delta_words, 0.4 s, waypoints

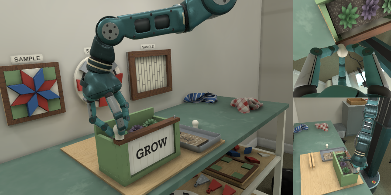R -87 187 531, 27 96 -2, 96 -27 -8, 27, tips 0 -20 153, 19 11 152, -21 12 152. Base. Camera 361, -1 21 98, 100 7 0

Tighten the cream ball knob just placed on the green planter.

R right 1 cw 43 close 18t500507496i492496496m508495497 B500500500
